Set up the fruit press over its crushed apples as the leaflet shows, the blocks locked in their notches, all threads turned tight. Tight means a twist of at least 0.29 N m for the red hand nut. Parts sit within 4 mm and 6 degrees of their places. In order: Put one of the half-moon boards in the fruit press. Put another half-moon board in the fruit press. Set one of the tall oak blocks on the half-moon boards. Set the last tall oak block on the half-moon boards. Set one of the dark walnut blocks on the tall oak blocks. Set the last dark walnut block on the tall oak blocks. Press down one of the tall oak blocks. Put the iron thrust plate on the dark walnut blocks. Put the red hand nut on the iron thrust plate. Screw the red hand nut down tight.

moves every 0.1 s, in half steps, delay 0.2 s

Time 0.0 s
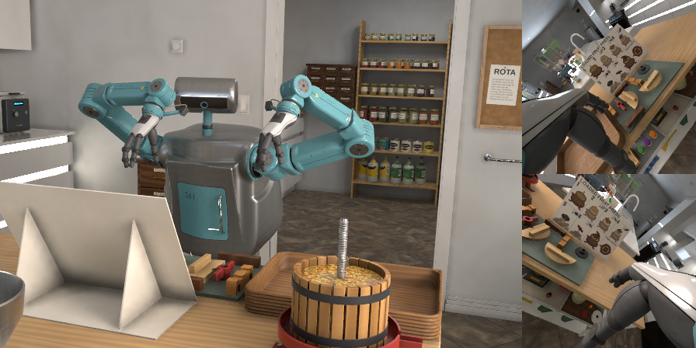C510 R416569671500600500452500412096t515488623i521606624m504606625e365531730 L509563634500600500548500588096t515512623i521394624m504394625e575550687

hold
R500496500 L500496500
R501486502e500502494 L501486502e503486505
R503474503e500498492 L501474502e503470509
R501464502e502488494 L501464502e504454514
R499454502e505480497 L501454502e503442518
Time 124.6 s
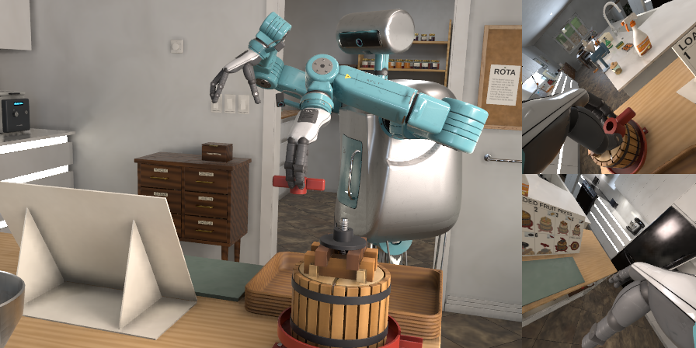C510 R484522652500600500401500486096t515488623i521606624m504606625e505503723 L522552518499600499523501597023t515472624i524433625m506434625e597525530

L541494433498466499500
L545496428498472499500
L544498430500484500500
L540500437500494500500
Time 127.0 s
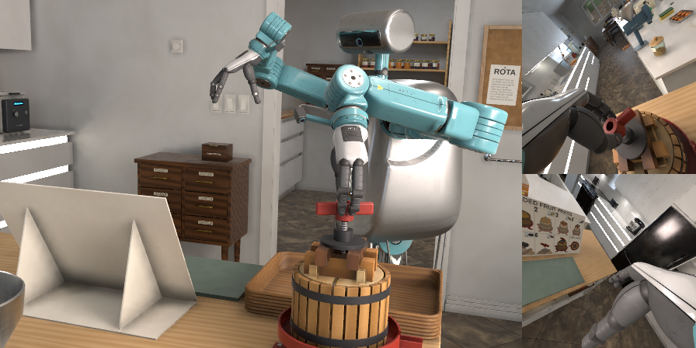C510 R484522652500600500401500486096t515488623i521606624m504606625e505503723 L539557491499600499492501600023t515472624i524434625m506434625e607526531

L500498500
hold
hold
hold
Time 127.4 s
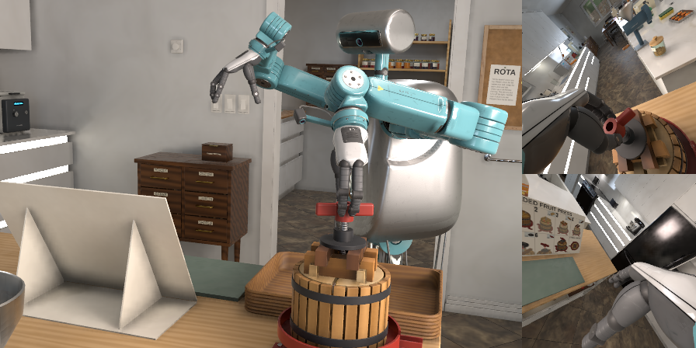C510 R484522652500600500401500486096t515488623i521606624m504606625e505503723 L539558491499600499492501600023t515472624i524434625m506434625e607526531

hold
L500498500500504500500
L502500501500526500500
L502500501500554500500
L502500501500582500500
L502500501500602500500
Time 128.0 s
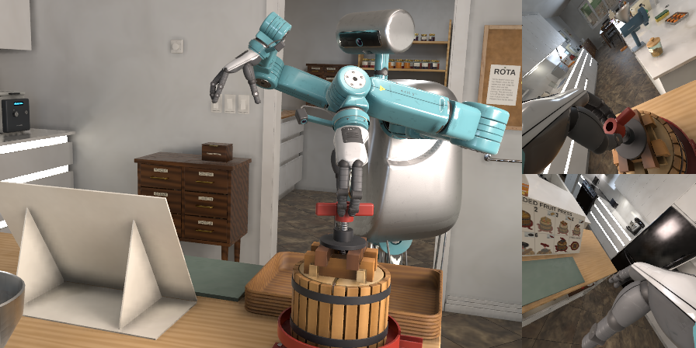C510 R484522652500600500401500486096t515488623i521606624m504606625e505503723 L539558491499600499499501600023t516472624i524434625m506434625e609526532

L504500501500610500500e551514517
L504500501500610500500
L502500499500610500500
L502500499500608500500t499483494
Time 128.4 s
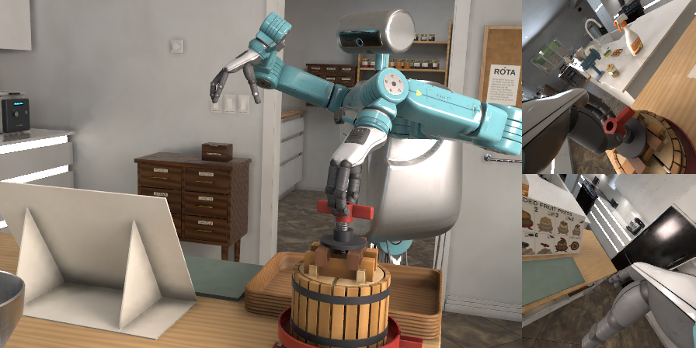C510 R484522652500600500401500486096t515488623i521606624m504606625e505502723 L539558491500600500561500579023t516472624i524433625m506434625e621528535

L502500499501596502500
L502500499501582502500t499484495
L502500501500556500500t499492498i499505499m500504499
L502500501500526500500t500500501i500499500m500499500
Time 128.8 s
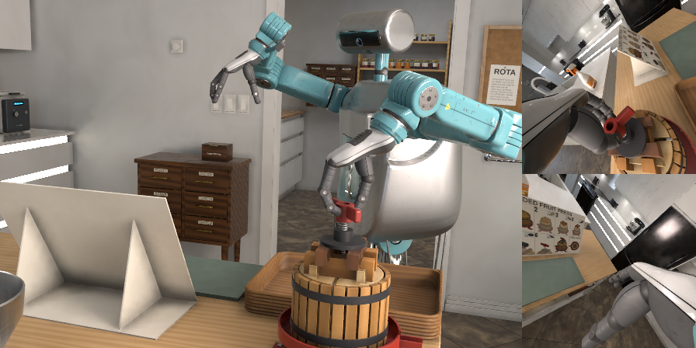C510 R484522652500600500401500486096t515488623i521606624m504606625e505502723 L539558491499600500599501516023t516472624i524433625m506434625e618529534

Lt500501500
Lt500501500i500499500m500499500
Lt500502500i500499500m500499500
Lt500503500i500497500m500497500
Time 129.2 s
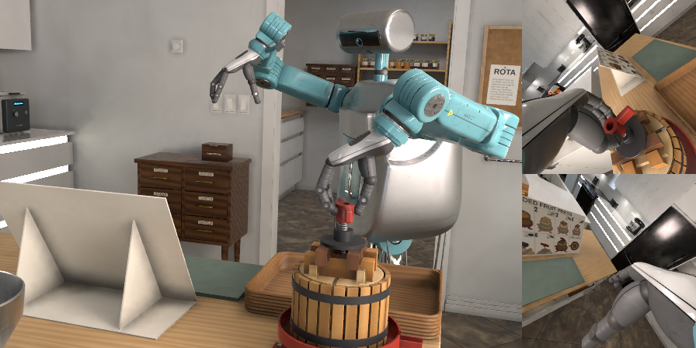C510 R484522652500600500401500486096t515488623i521606624m504606625e505502723 L539558491498600501600502491026t516473624i524431625m506432625e613528533

Lt500506500i500495500m500495500
Lm501495500
Lt499503500i500499500m501498500
hold
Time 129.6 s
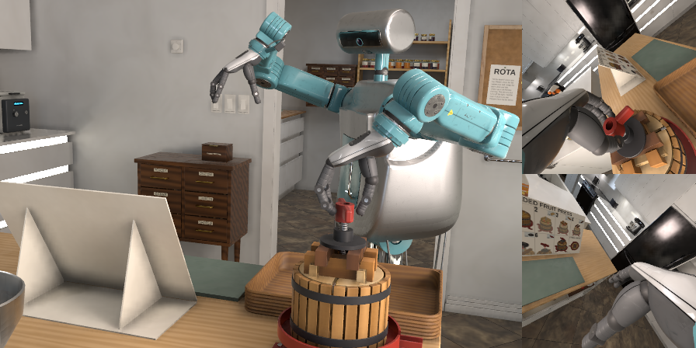C510 R484522652500600500401500486096t515488623i521606624m504606625e505502723 L540558491499600501600501491033t516476624i524428625m506429625e613528533

L500490500t499501500
L500476500
L498468501500492500500
L496468505500480500500
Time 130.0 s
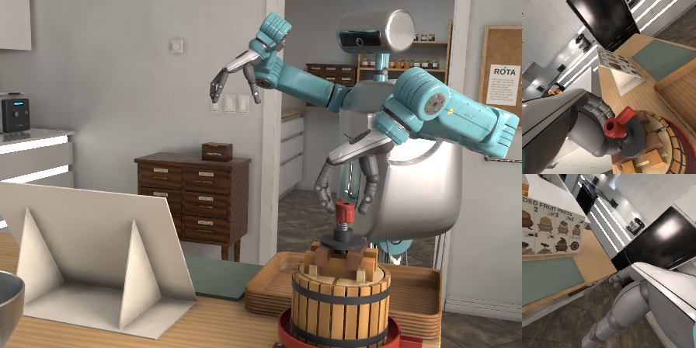C510 R484522652500600500401500486096t515488623i521606624m504606625e505502723 L540557491499600501600501491038t515479624i524427625m507427625e613528533

L493476508499464498500e514508502
L488486511499452498500
L485494514500448500500
L485498516500448500500
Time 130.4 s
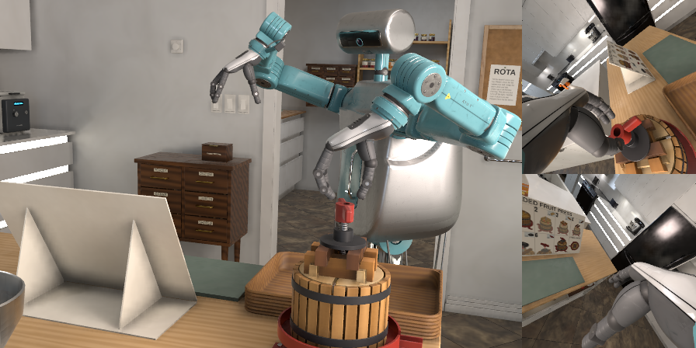C510 R484522652500600500401500486096t515488623i521606624m504606625e505502723 L539551492499600500600501505038t515480624i524427625m507427625e614528533

L487500517500452500500
L488498513500456500500
L490498512500464500500
L491500510500470500500
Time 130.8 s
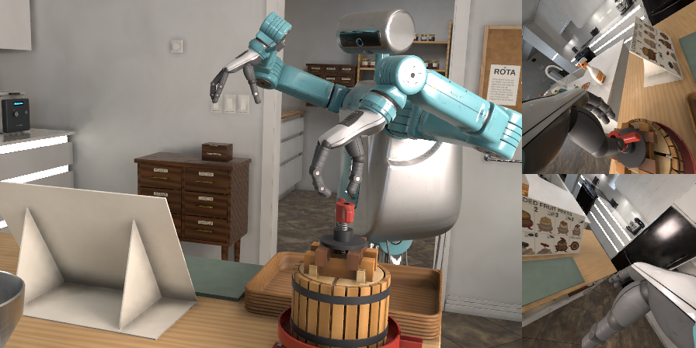C510 R484522652500600500401500486096t515488623i521606624m504606625e505503723 L536550495500600500590500544038t515480624i524427625m507427625e618528534

L491502510500476500500
L491500510500482500500
L493500508500490500500
L497500503
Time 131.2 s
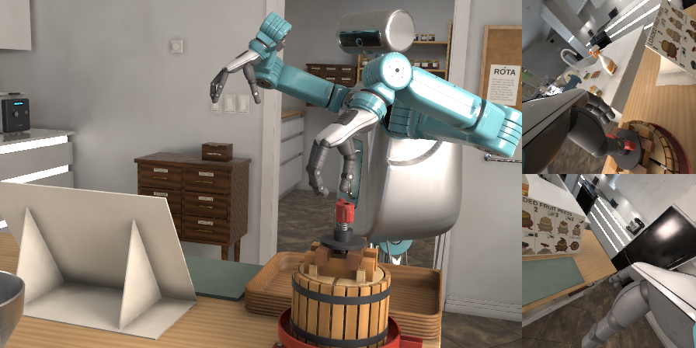C510 R484522652500600500401499486096t515488623i521606624m504606625e505503723 L534550497500600500579500562038t515480624i524427625m507427625e617527534

hold
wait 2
Lt506497501i501495500m500499500
Lt531482497i502477499m500488502
Lt549461484i502454491m500458501
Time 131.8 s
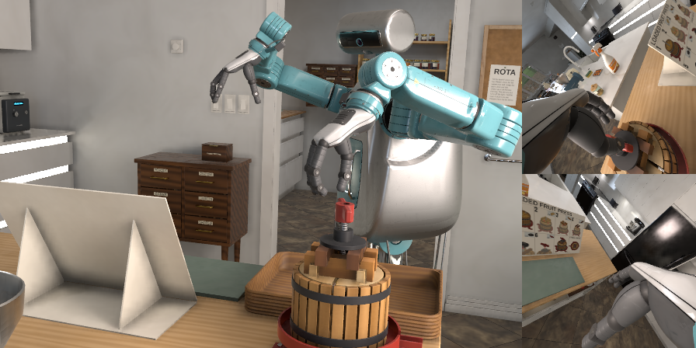C510 R484522652500600500401500486096t515488623i521606624m504606625e505503723 L533550498500600500577500564038t515480624i524427625m507427625e617527534

Lt545444467i502446480m499437489
Lt517437456i501456474m498443480
Lt493452464m498467481
Lt489476481i500492493
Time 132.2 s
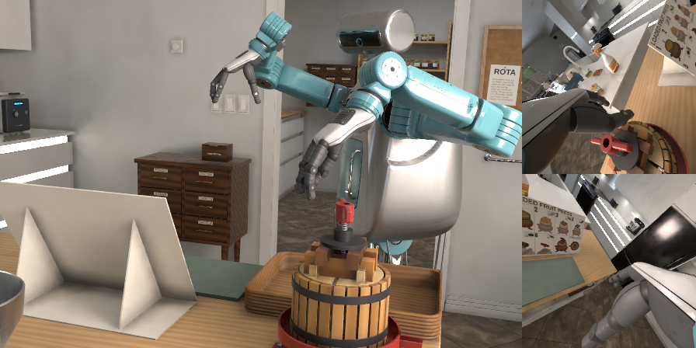C510 R484522652500600500401500486096t515488623i521606624m504606625e505503723 L533550498500600500577500564046t564445611i526382618m507386627e617527534

Lt493493495i498503504m499494495
Lt498508506i493527521m499521513
Lt492522513i490558528m499569515
Lt481535511i493578519m501597482
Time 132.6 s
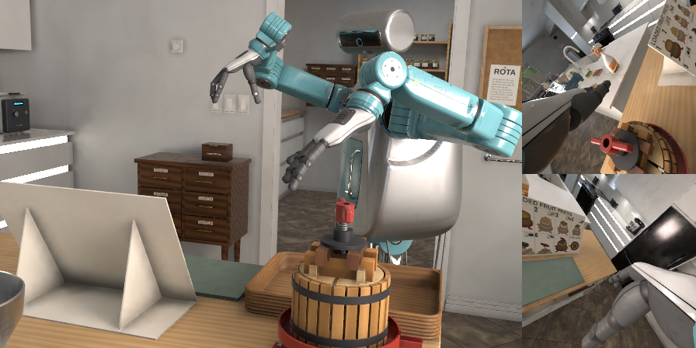C510 R484522652500600500401500486096t515488623i521606624m504606625e505503723 L533550498500600500577500564028t562400576i526360601m505352608e617527534

Lt469543500i497561506m502575454
Lt472534493m502534457
Lt481522493
Lt490510497m501502493
